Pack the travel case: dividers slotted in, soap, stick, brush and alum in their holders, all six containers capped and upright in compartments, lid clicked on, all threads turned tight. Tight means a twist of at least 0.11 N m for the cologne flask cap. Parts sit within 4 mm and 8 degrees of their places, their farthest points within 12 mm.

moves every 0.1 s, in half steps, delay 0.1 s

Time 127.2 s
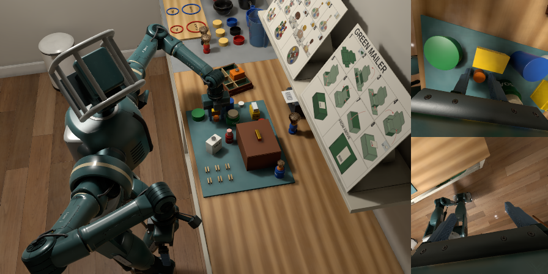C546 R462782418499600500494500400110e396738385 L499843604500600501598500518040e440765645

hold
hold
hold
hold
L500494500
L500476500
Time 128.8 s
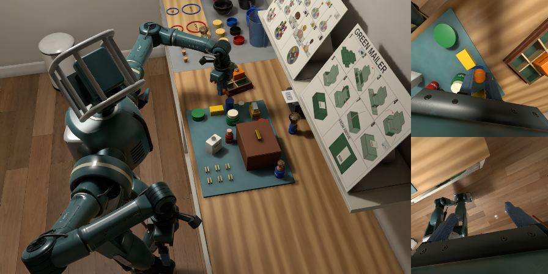C546 R462782418499600500494500400110e396738385 L506822622500600500558500581025e435763646

L525490564500422500500
Re501500502 L527490566502422499500e514490496
L527492566502424499500
L528494565502424499500
L527500566502422499500
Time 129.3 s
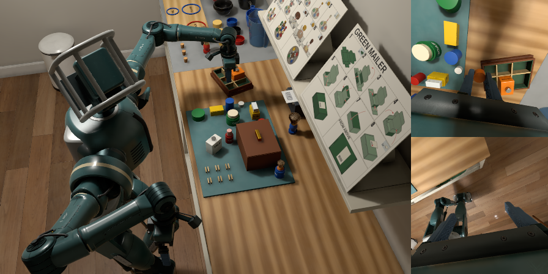C546 R462782418499600500494500400110e395738385 L513818641499600500484500599025e439761645

L527500566502422499500
L525502564500422500500
L525506564500424500500
L523512561502428499500
L521516553502438499500
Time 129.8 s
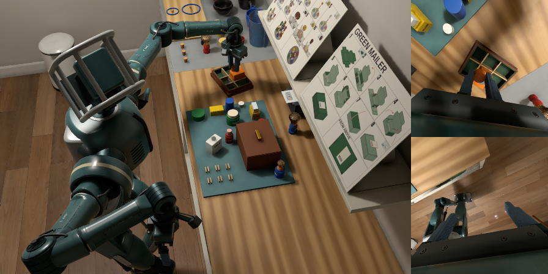C546 R462782418499600500494500400110e395738385 L520819658499600500424499565025e447761642

L517518539502452499500
L510520524502472499500e521500489
L505518511500488500500
L500510504
hold
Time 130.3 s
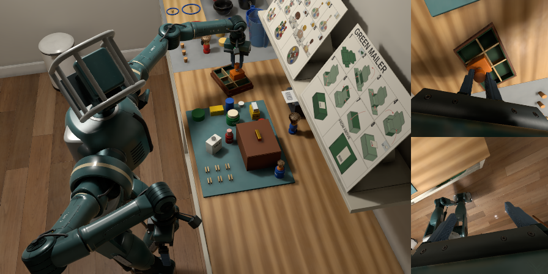C546 R462782418499600500494500400110e395738385 L524823667500600500405499532025e455761639

hold
hold
hold
L500506500
L500512500
L500514500
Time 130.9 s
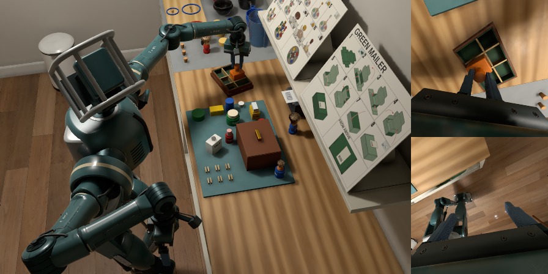C546 R462782418499600500494500400110e395738385 L523824668499600500405499533025e455762639

L500512500
L500512500
L500510500
hold
hold
